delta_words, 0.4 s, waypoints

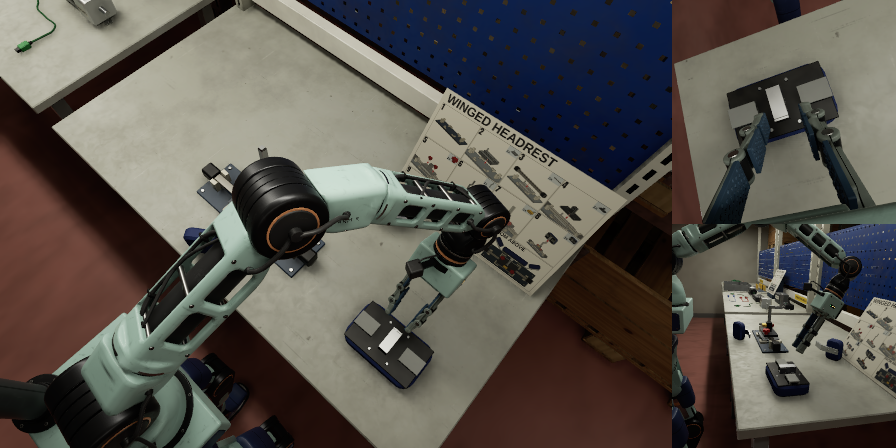R 140 849 217, -34 87 -36, -70 2 71, 39. Base. Camera 1830, 0 90 44, 100 0 0

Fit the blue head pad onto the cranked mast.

R right 7 down 1 near 7 tipaway 1 ccw 3 tipleft 1 B500500500
